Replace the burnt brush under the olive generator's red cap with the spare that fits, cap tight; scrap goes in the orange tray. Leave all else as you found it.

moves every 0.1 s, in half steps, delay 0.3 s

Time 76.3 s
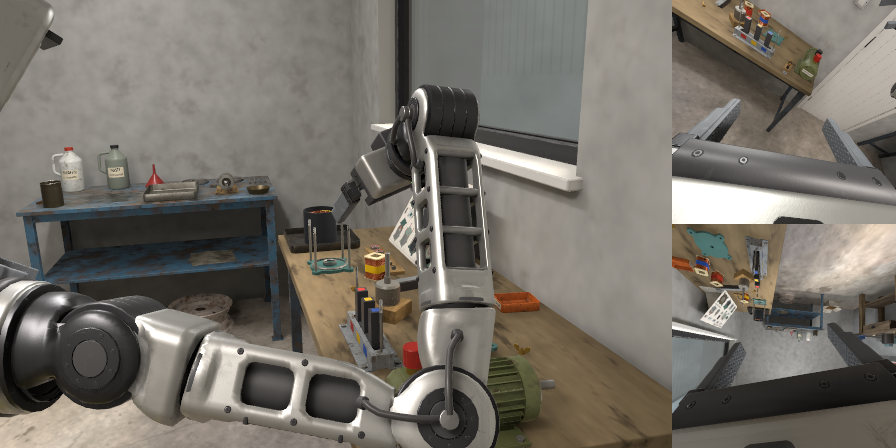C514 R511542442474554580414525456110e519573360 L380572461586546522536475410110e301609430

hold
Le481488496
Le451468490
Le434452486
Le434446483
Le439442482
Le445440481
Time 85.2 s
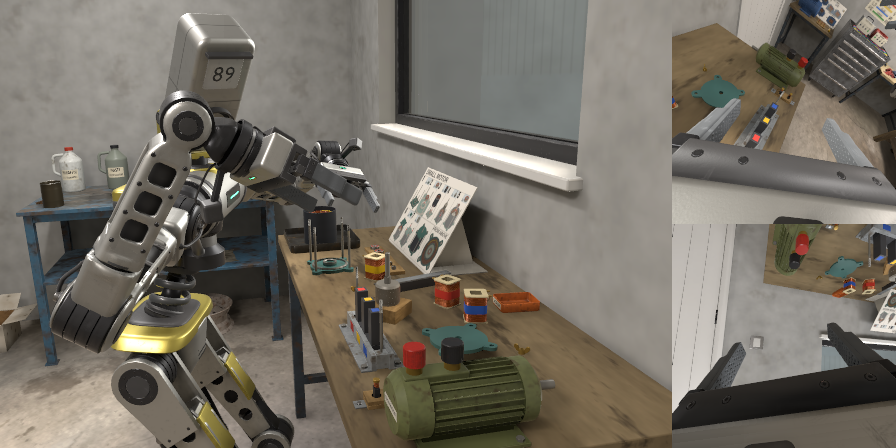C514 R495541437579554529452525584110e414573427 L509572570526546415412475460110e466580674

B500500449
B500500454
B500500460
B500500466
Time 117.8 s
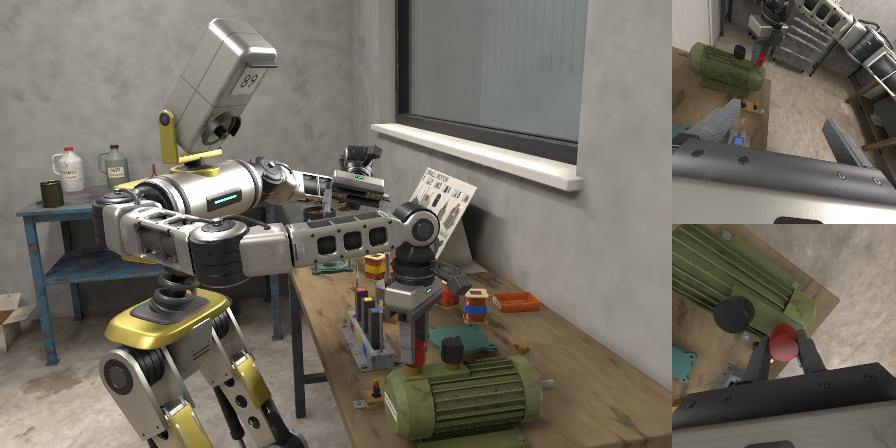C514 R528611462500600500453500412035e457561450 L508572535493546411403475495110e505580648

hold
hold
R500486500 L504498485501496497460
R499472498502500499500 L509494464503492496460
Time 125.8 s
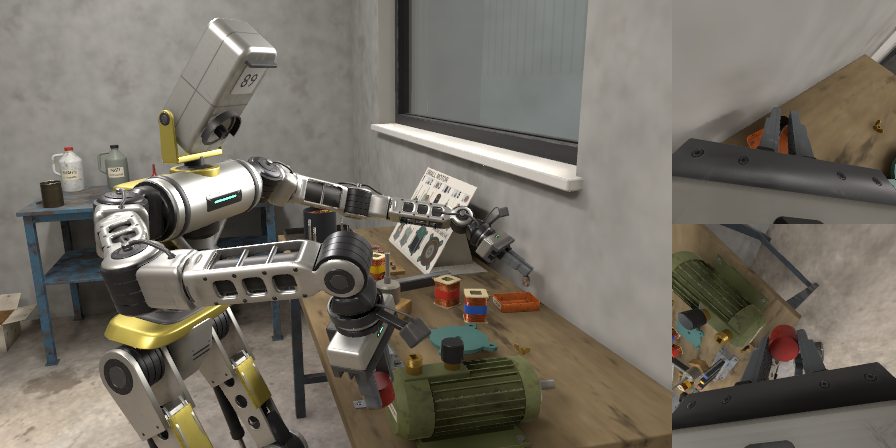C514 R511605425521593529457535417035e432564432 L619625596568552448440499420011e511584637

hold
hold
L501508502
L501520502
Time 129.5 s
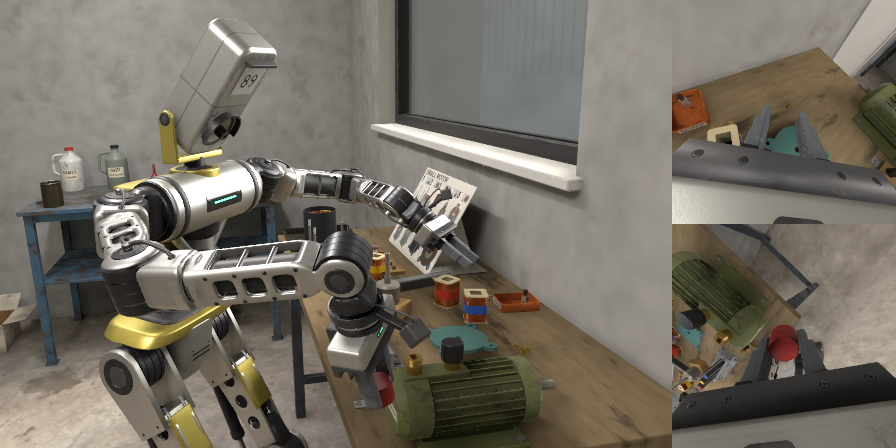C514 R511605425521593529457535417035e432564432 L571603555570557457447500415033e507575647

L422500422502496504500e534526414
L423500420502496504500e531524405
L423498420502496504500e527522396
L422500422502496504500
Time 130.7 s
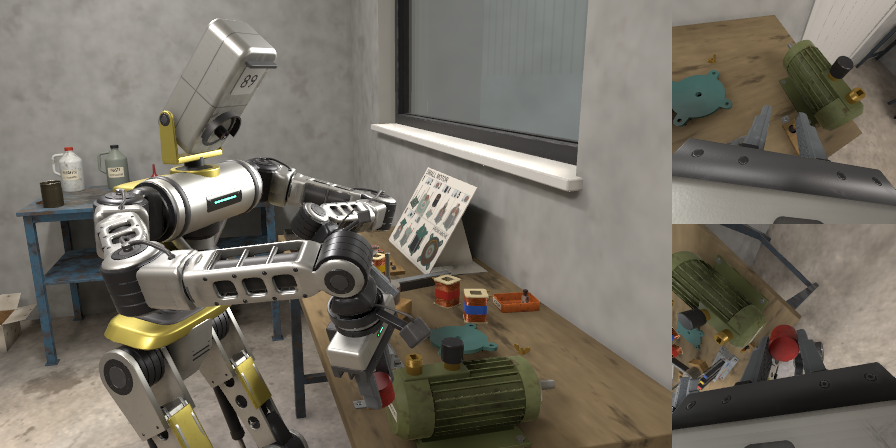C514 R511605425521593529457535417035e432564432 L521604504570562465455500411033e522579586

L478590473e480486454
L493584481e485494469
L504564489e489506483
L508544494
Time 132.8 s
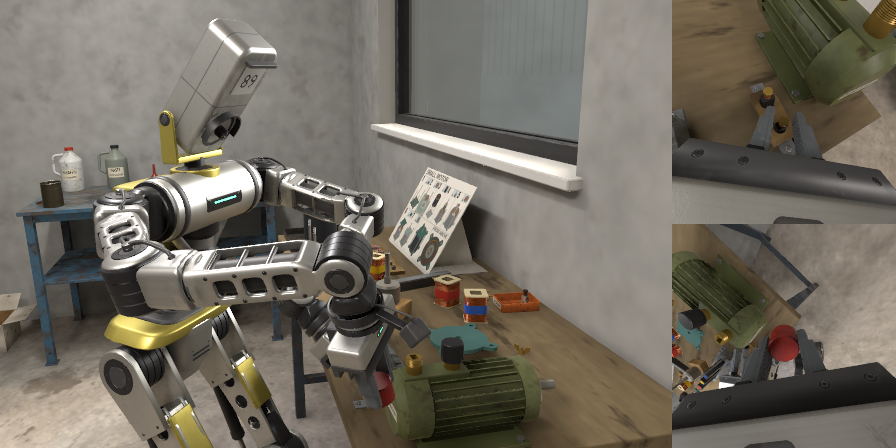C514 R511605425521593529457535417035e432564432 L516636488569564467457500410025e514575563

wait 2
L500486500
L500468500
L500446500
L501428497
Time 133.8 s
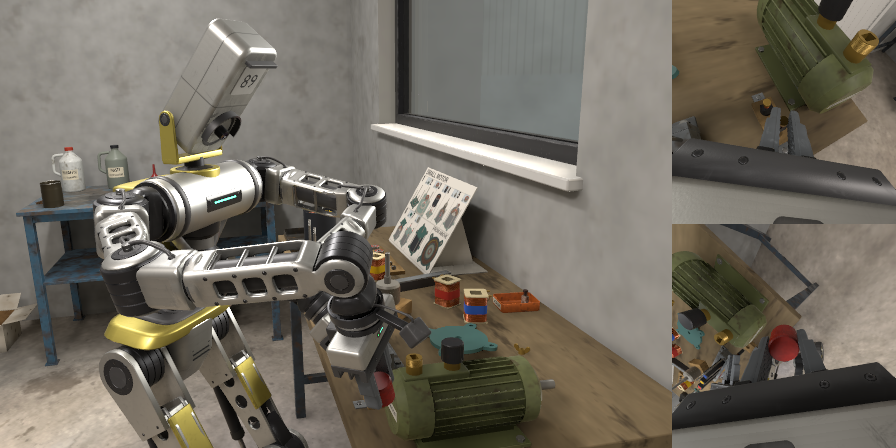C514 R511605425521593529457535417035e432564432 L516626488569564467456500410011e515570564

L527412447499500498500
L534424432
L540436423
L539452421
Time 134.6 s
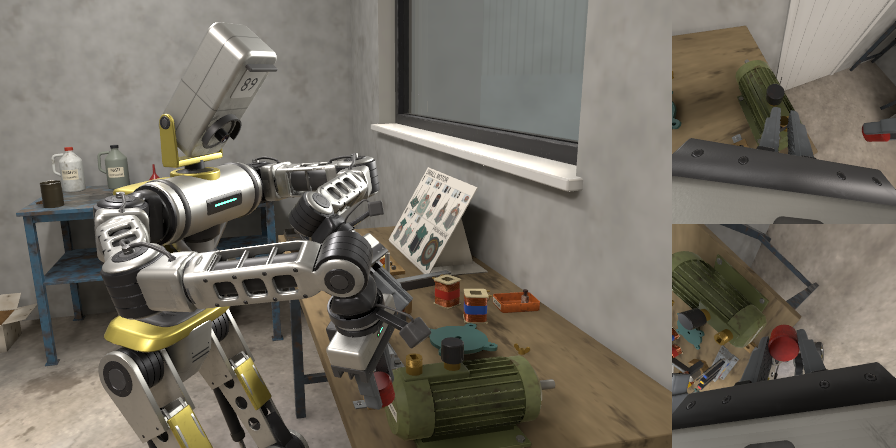C514 R511605425521593529457535417035e432565432 L527590467570564467457500410011e509553554

L500524500
hold
hold
hold
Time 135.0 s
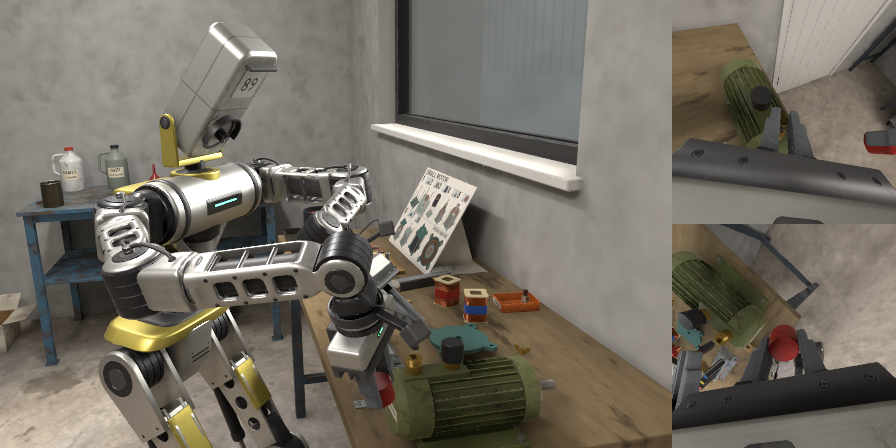C514 R511605425521593529457535417035e432565432 L529599461570563466456500410011e506558550

L500502500
L500506500
L500508500
L500510500
L500512500
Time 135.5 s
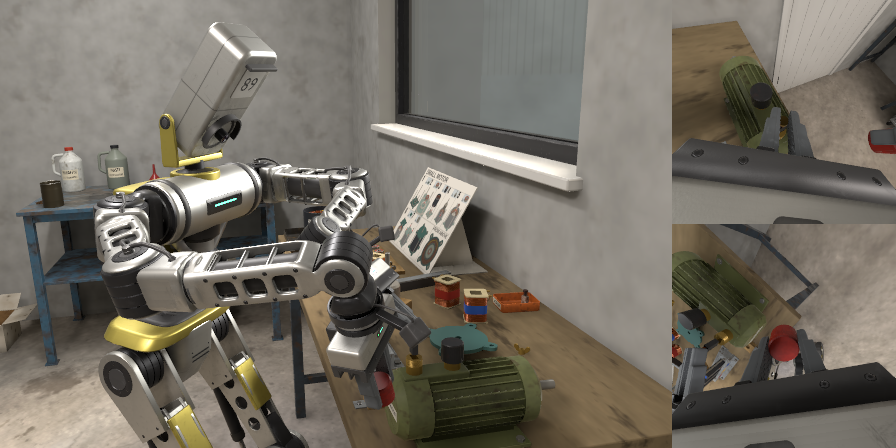C514 R511605425521593529457535417035e432565432 L529600461570563466456500410011e506558550

L498512501
L498512501
L500512500
L502510499
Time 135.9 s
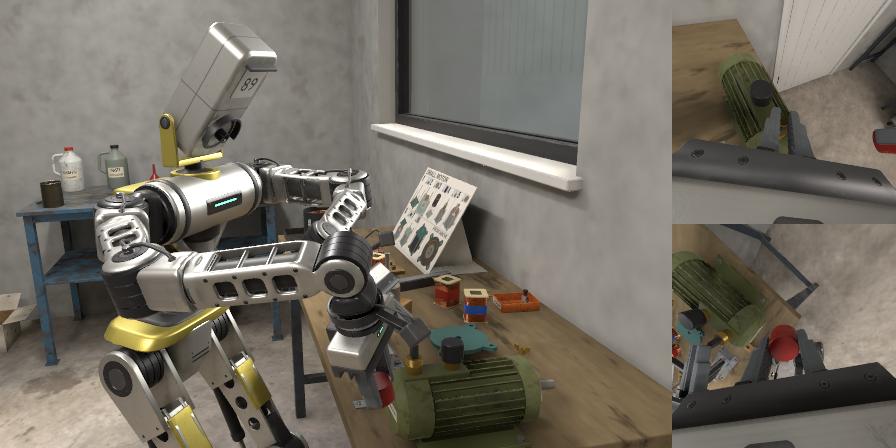C514 R511605425521593529457535417035e432565432 L530602461570563466456500410011e506560550

L500510500
L500510500
L500512500
L500512500
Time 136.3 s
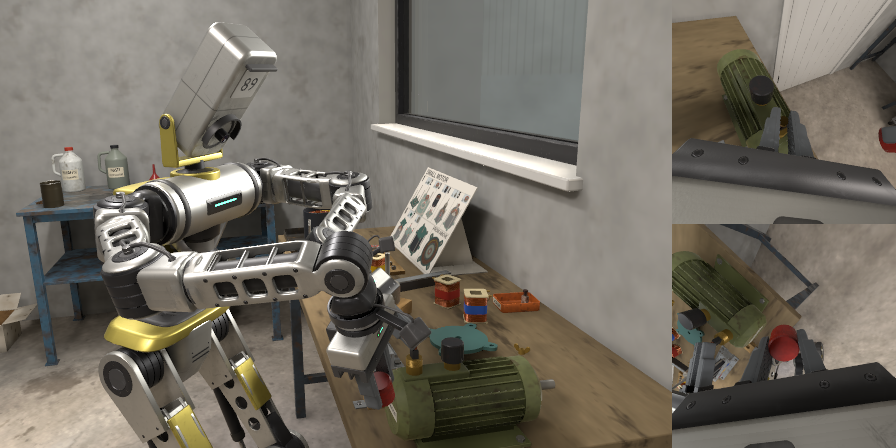C514 R511605425521593529457535417035e432565432 L529605461570563466456500410011e506561550

L500512500
L500508500
hold
hold
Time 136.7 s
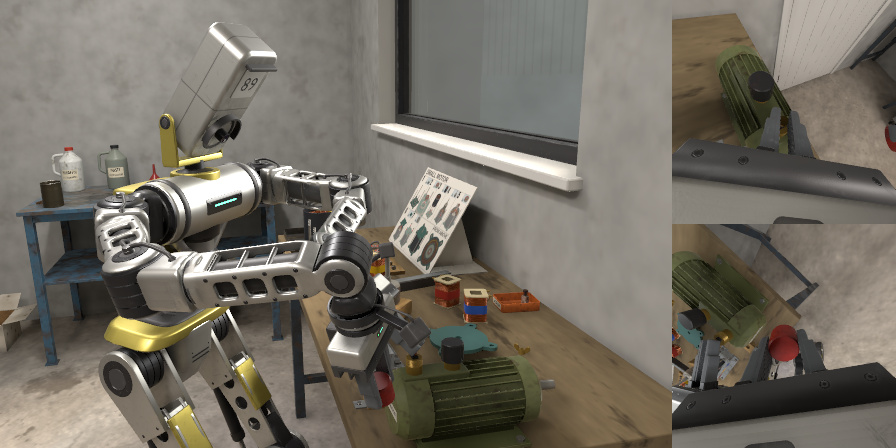C514 R511605425521593529457535417035e432565432 L529607461570563466456500410011e506562550

L500500500500500500523
hold
hold
hold
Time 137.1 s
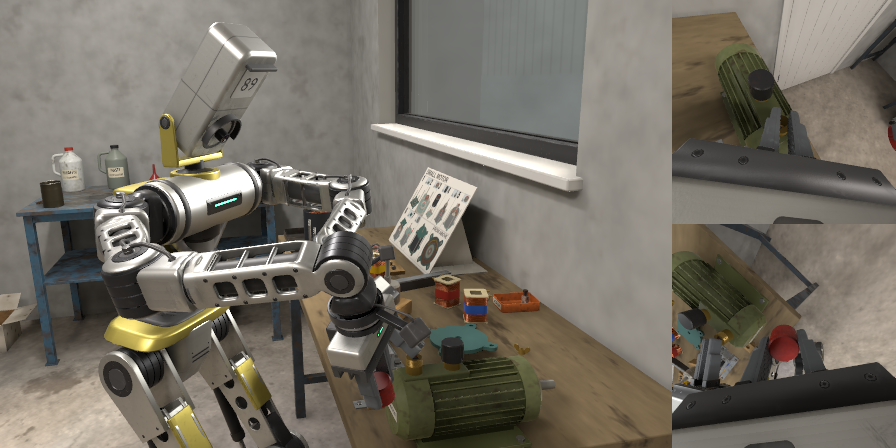C514 R511605425521593529457535417035e432565432 L529608461570563466456500410016e506563550

L498498501
L489488505
L481474511
L477452527
R501500502 L479438544
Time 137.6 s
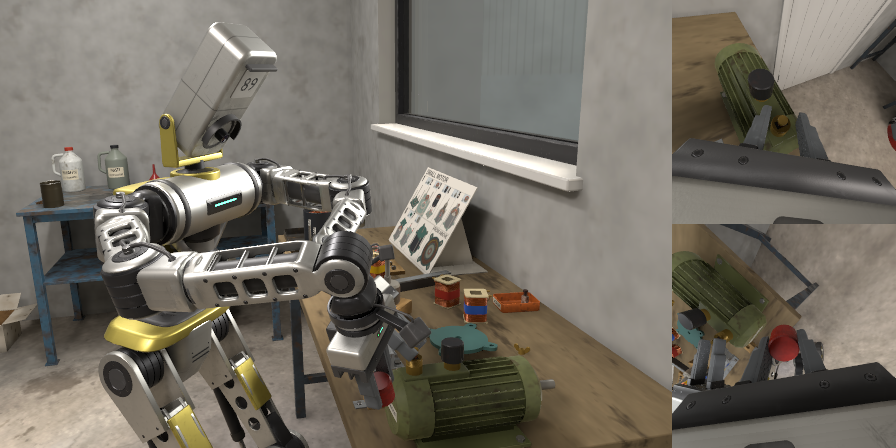C514 R511605425521593529457535417035e432565432 L529608461570563466456500410034e506563550

R506498513496496502500 L503436565
R514496529493490504500 L528444580
R523492551487482506500 L543448588
R528492566481476507500 L543450588
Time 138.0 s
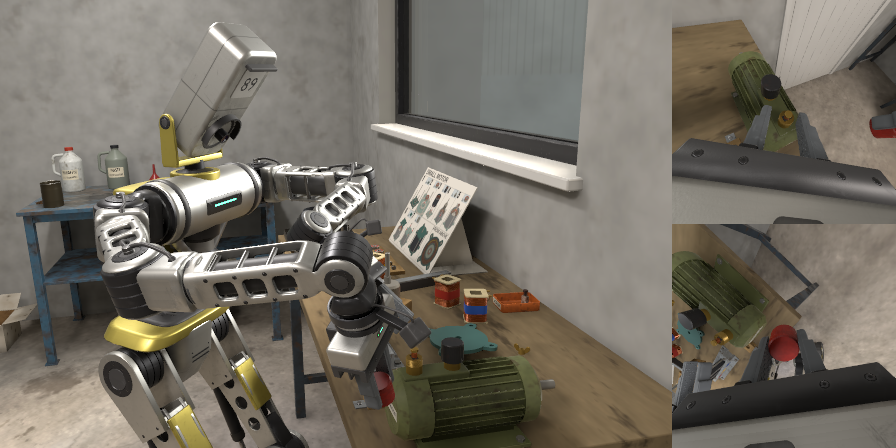C514 R511605426521593529457535417035e432565432 L525597468570563466456500410034e509557554

R532492575479472508500 L543448588
R536490578479470508500 L542450586
R536488578479470508500 L541452585e520476591
R533488577479472508500 L538456577e512476583
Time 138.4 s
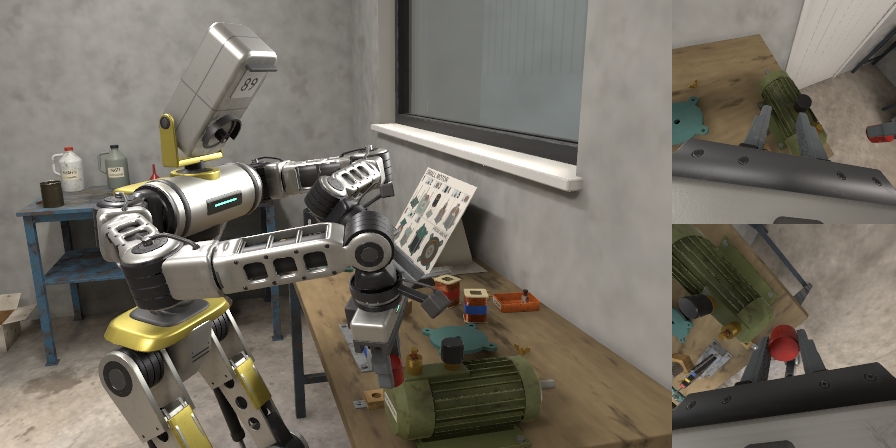C514 R516603437513597521469524408035e438563435 L533586487570563466456500410034e519551571

R531492574479474508500 L528466558
R530496566484476508500 L518478536
R521508543489484505500 L508490516
R510520520495492503500
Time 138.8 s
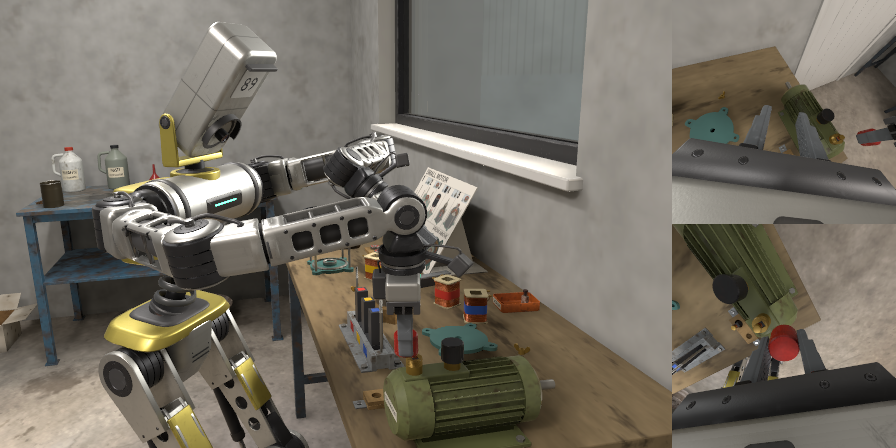C514 R524601454503600507489508401035e450559443 L541576504570563466456500410034e523546590

hold
R500506500
L501500502
hold
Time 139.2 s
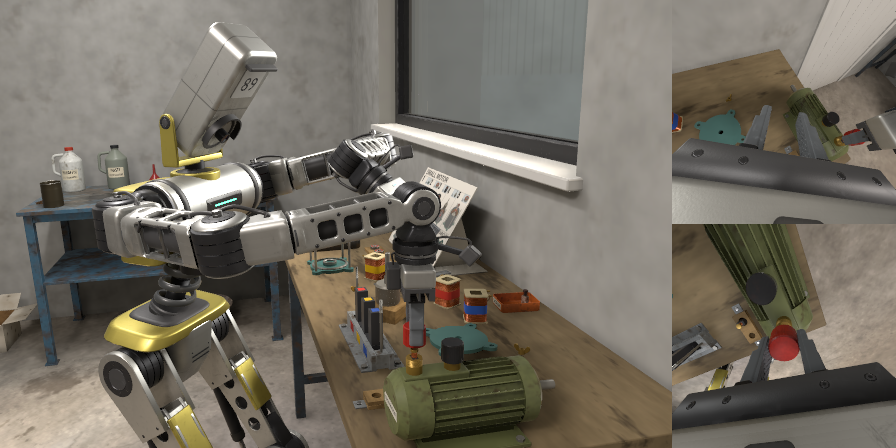C514 R528603462499600500499500400035e457558450 L543574507570563466456500410034e523545595

hold
R500504500
R500508500
R500510500
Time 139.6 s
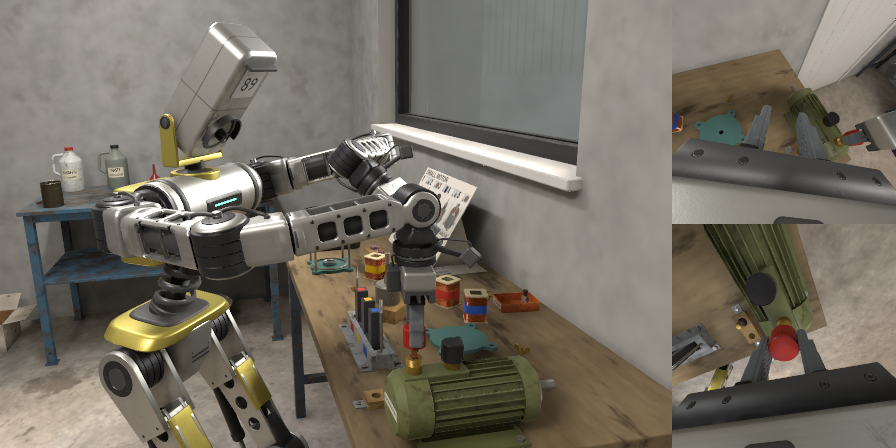C514 R528603462500600500499500400035e457558450 L543574507570563466456500410034e523545595

R500508500
R500508500499500498500
R502508499
R500508500
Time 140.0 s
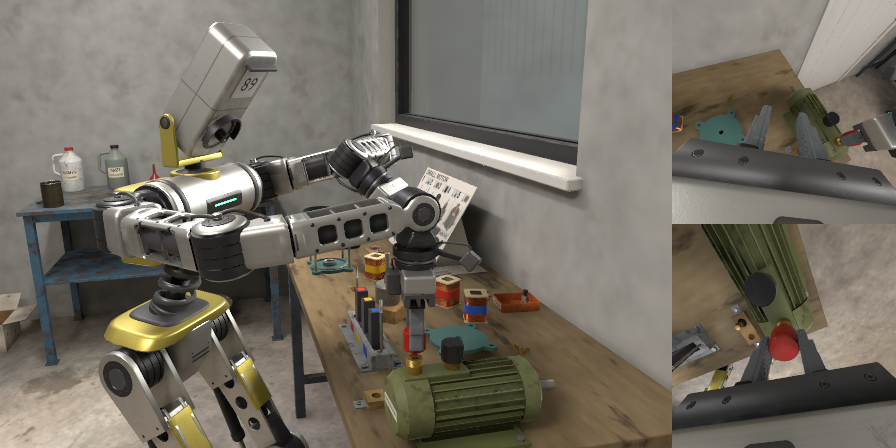C514 R528605462499600500499500400035e457559450 L543574507570563466456500410034e523545595

R500508500
R500510500
R500512500
R500512500
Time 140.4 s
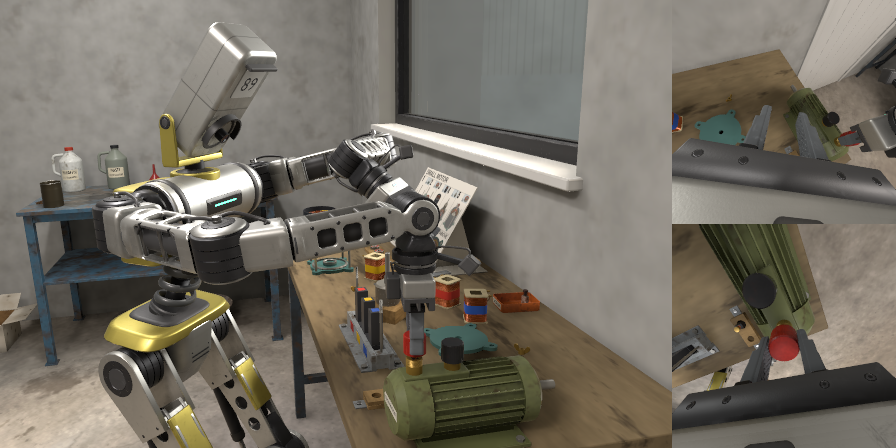C514 R528607462500600500499500400035e457560450 L543574507570563466456500410034e523545595

R500510500
R500510500
R500510500
R499506498
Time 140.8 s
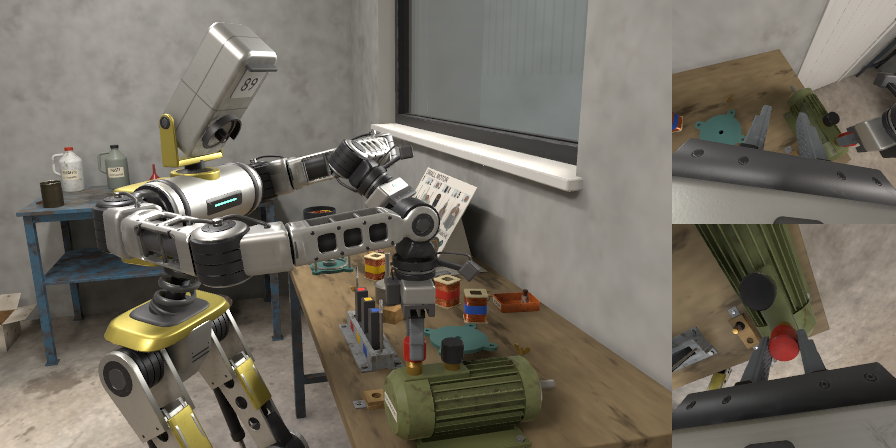C514 R528609462500600500499500400035e457561450 L543574507570563466456500410034e523545595

R500502500
hold
R500502500500498500500
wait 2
R500502500500544500500
R500502500500590500500
R500502500500610500500
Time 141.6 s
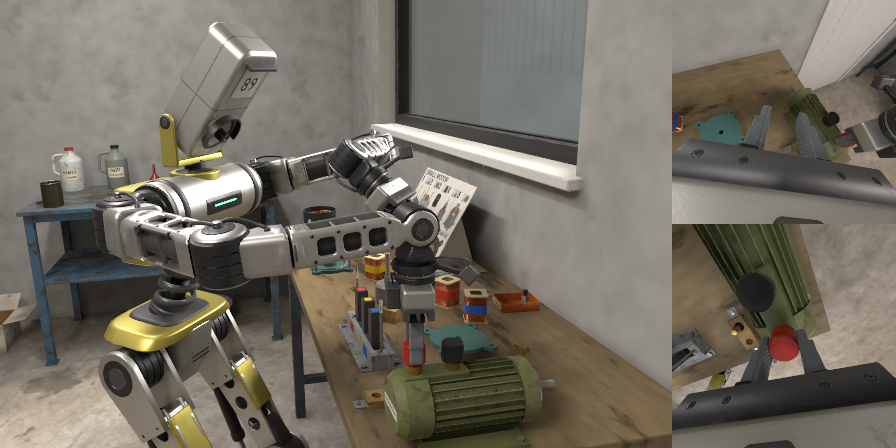C514 R528611462500600500499500400034e457562450 L543574507570563466456500410034e523545595

R500502500500612500500
R500502500500612500500
R500502500500612500500
R500502500500612500500
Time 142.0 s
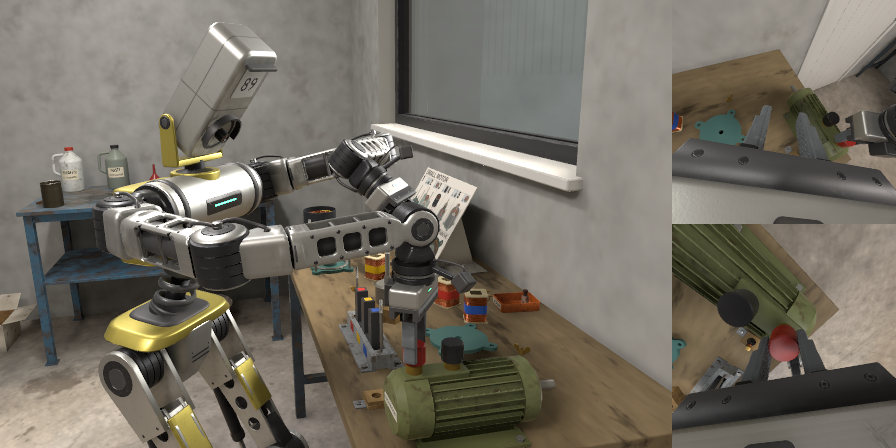C514 R528611462500600500449500414034e457562450 L543574507570563466456500410034e523545595

R500502500500612500500
R500502500500612500500
R500502500501612502500
R501502502501612502500
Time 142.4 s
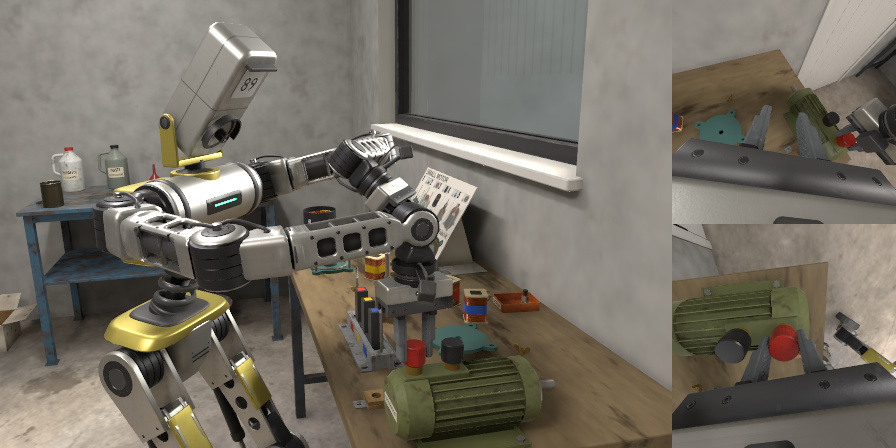C514 R528611462500600500402500480034e457563450 L543574507570563466456500410034e523545595

R501502502500612500500
R502502499500612500500
R502502499500612500500
R502502499500612500500
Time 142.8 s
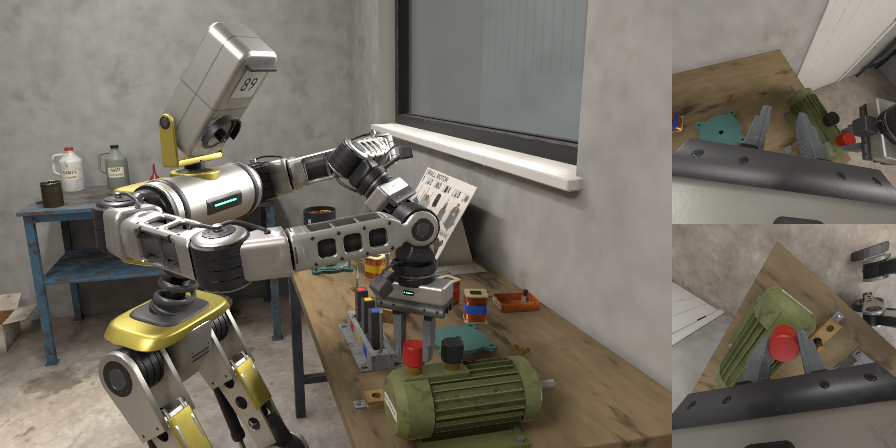C514 R528611462500600500419500558034e457563450 L543574507570563466456500410034e523545595

R502502499500612500500
R502502499500612500500
R502502499500612500500
R502502499500612500500
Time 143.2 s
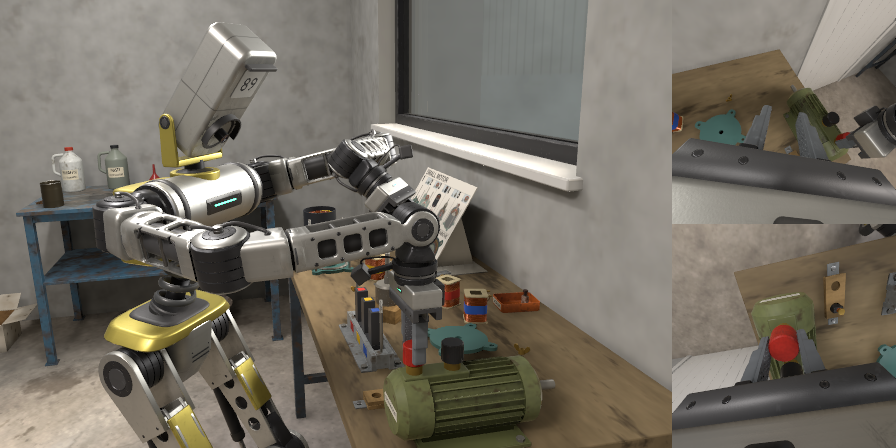C514 R527611462500600500488500599034e457564450 L543573507570563466456500410034e523545595

R502502499500612500500
R502502499500612500500
R502502499500612500500
R502502499500612500500
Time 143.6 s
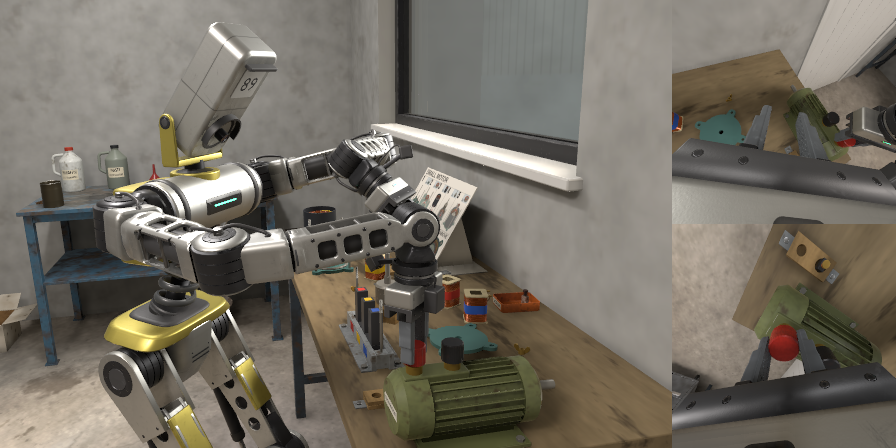C514 R527611462500600500565500576034e457564450 L543574507570563466456500410034e523545595

R502502499500612500500
R502502499500612500500
R502502499500612500500
R502502499500612500500
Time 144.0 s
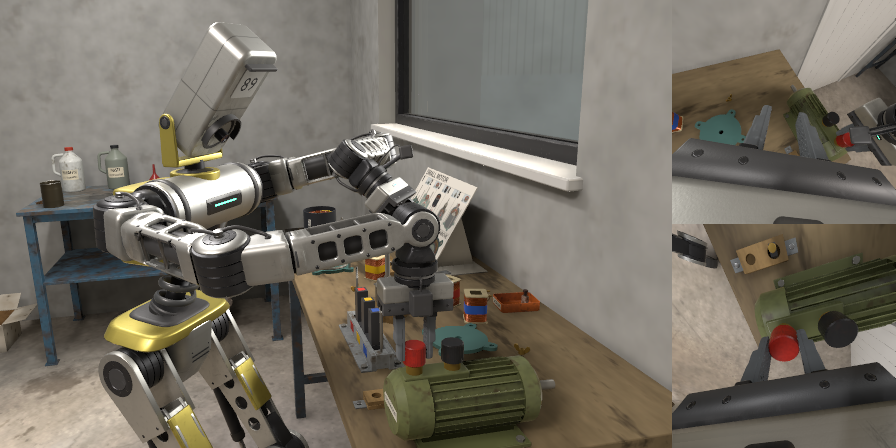C514 R528611462500600500600500504034e457565450 L543574507570563466456500410034e523545595

R502502499500604500500
R502502499500566500500
hold
R500502500500504500500
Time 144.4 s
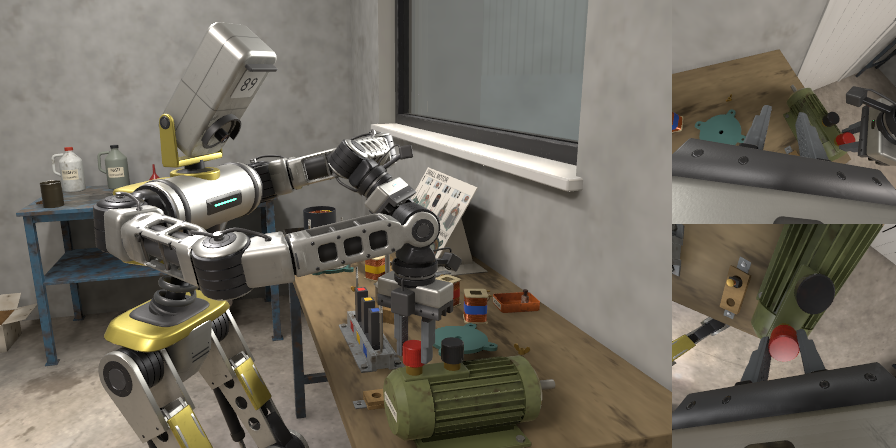C514 R528611462500600500570500429034e457566450 L543574507570563466456500410034e523545595

hold
hold
R500502500500500500512
hold
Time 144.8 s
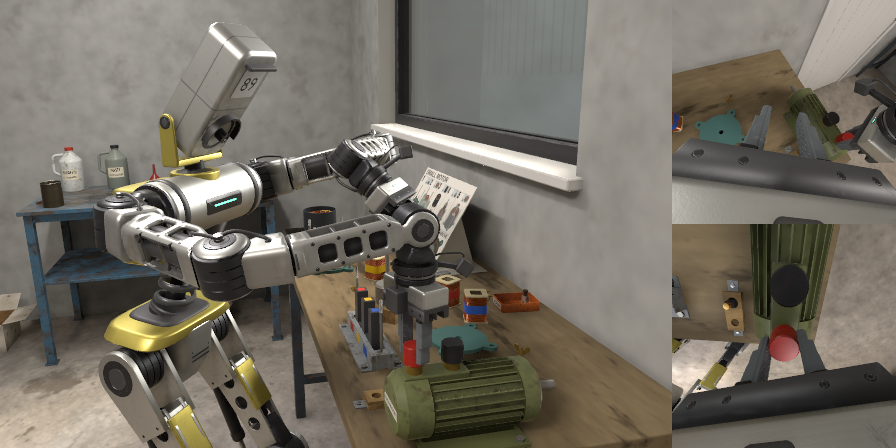C514 R528611462500600500547500412034e457566450 L543574507570563466456500410034e523545595

R500500500500492500500
R500500500500454500500
R500500500500412500500
R502498499500394500500
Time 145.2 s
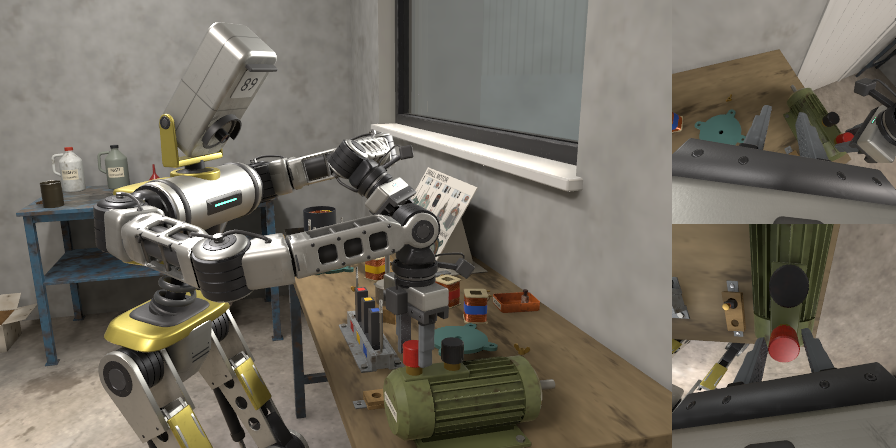C514 R528611462500600500547500412046e457566450 L543574507570563466456500410034e523545595

R502498499499390498500
R500500500499388498500
R500500500500390500500
R500498500500390500500
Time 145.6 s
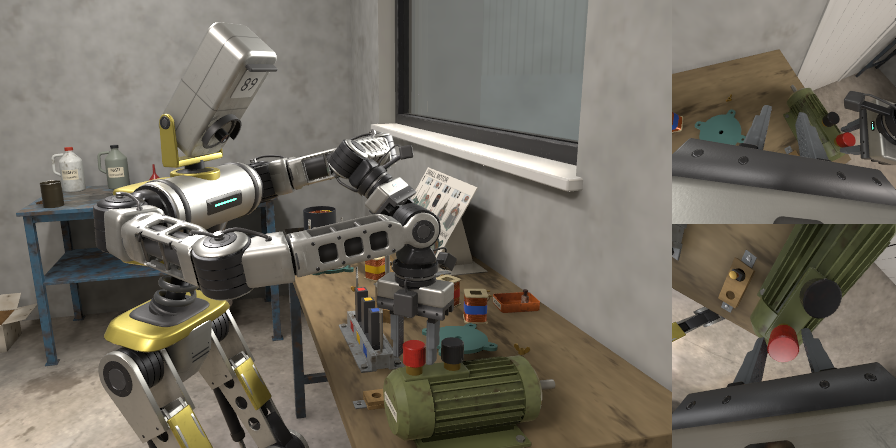C514 R528611462500600500590500456046e457566450 L543574507570563466456500410034e523545595

R500500500500390500500
R500500500500390500500
R500500500500388500500
R500500500500388500500
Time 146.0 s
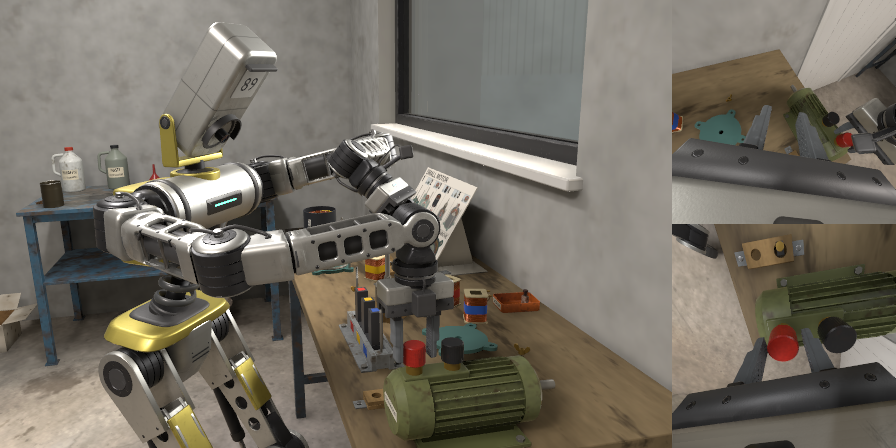C514 R528611462500600500593500536046e457565450 L543574507570563466456500410034e523545595

R500500500500390500500
R500500500500390500500
R500500500500390500500
R500498500500390500500
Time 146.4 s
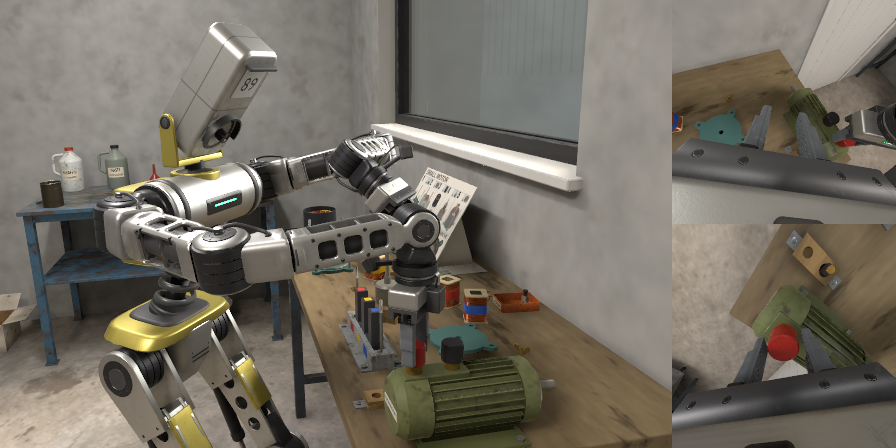C514 R528611462500600500537500593046e457564450 L543574507570563466456500410034e523545595

R500498500500390500500
R500500500500388500500
R500502500500388500500
R500500500500390500500
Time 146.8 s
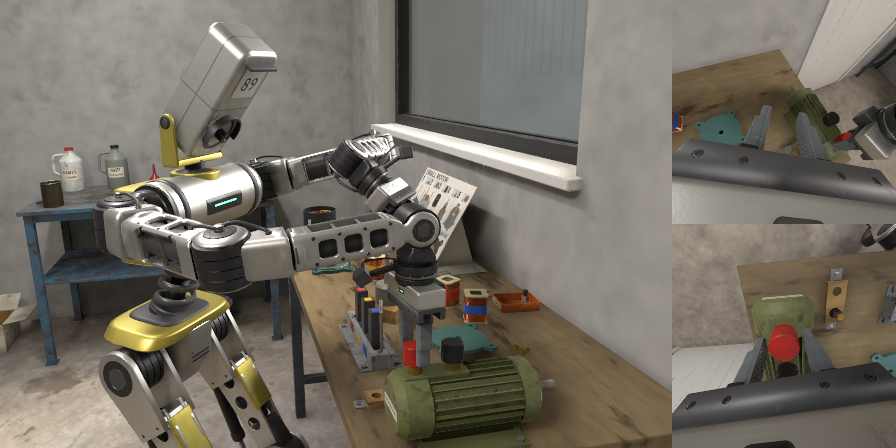C514 R528611462500600500458500591046e457563450 L543574507570563466456500410034e523545595

R500500500500390500500
R500500500500390500500
R500500500500396500500
R499500498500434500500
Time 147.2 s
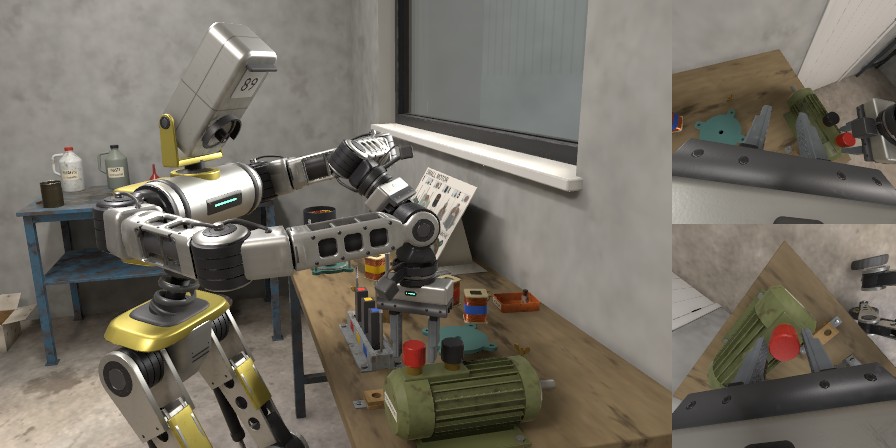C514 R528611462500600499405500531046e457563450 L543574507570563466456500410034e523545595

hold
R500500500
R500500500500500500460
R500500500500500500460
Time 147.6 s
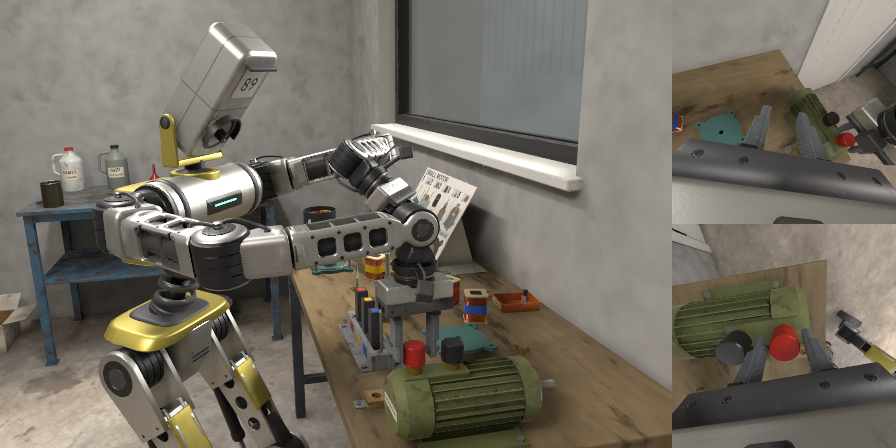C514 R528611462500600499404500472046e457562450 L543574507570563466456500410034e523545595

R500500500500500500460
R500500500500500500490
R500500500500508500490
R500500500500546500490
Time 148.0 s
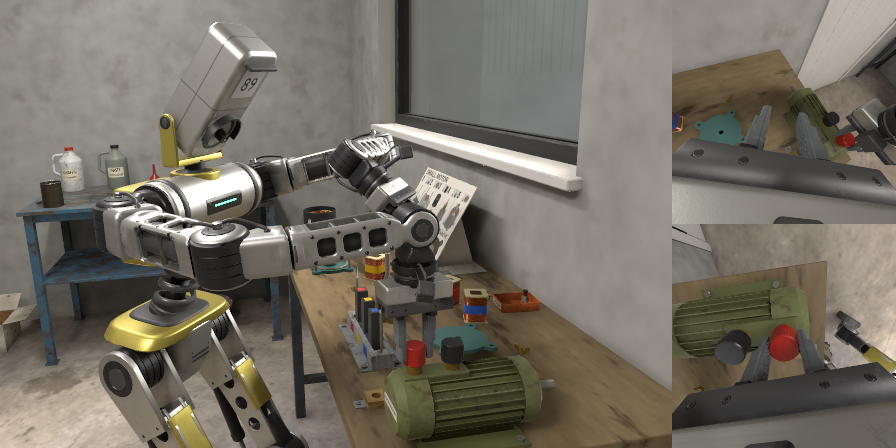C514 R528611462500600500404500472035e457562450 L543574507570563466456500410034e523545595

R500500500500586500500
R500500500500606500500
R500500500500612500500
R500500500500612500500
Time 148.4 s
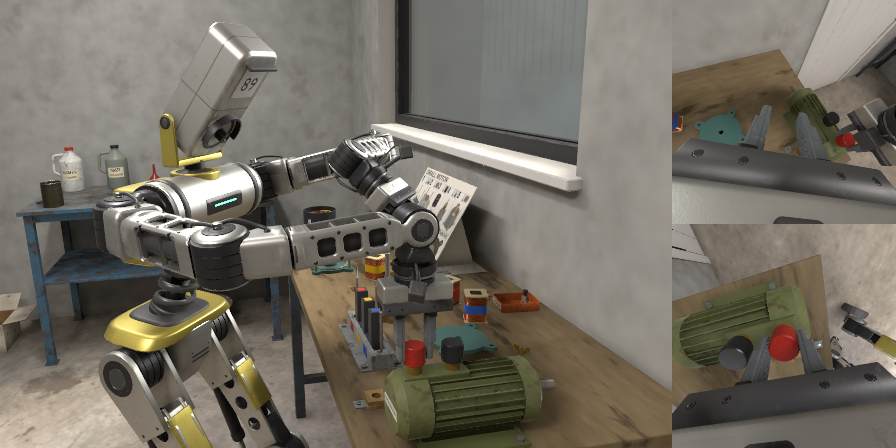C514 R528611462500600499400500494035e457562450 L543574507570563466456500410034e523545595

R502500499500612500500
R503500501500610500500
R502500499500610500500
R502500499500612500500
